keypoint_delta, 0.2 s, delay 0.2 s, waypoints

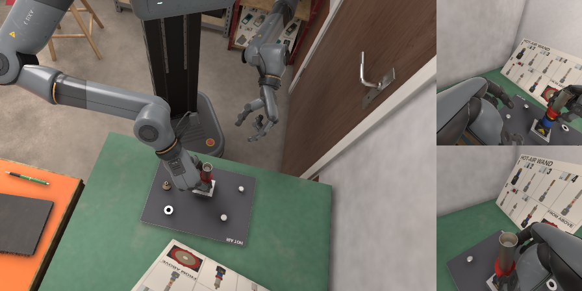R 32 734 249, 45 87 19, 25 8 -97, 18, tips 16 22 123, 26 69 124, 6 45 63, -14 43 57. L 151 697 381, -64 61 -47, -59 0 80, 28, tips 17 -16 123, 26 -76 125, 6 -44 74, -13 -40 66. Camera 864, 9 90 43, 100 -10 0

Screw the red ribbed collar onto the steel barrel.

R497501548523501396483498429t503514497i499487497m500500500r500500500 L500500500498500504504500496t500500500i500500500m500500500r500500500
